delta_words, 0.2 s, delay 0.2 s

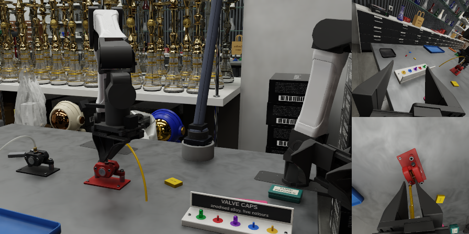R -172 288 796, -1 100 0, 54 1 84, 23. L 254 236 604, -84 13 -53, -54 -15 82, 75. Camera 363, 0 23 97, 100 0 0

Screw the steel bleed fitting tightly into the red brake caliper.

R left 1 near 2 ccw 48 close 1 L right 0 tipaway 0
